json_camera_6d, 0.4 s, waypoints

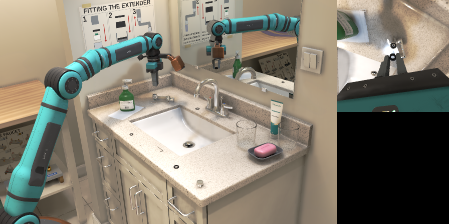R -68 -154 1893, 6 92 40, 32 -39 86, 18. Base. Camera 733, -6 -91 -41
{"arm": {"position": [-0.068, -0.154, 1.893], "rotation": [-0.944, -0.076, 0.320, 0.323, -0.394, 0.860], "gripper": 0.018}, "base": [0.000, 0.000, 0.000]}

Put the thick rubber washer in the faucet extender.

{"arm": {"position": [-0.069, -0.144, 1.901], "rotation": [-0.944, -0.080, 0.319, 0.324, -0.397, 0.859], "gripper": 0.017}, "base": [0.000, 0.000, 0.000]}
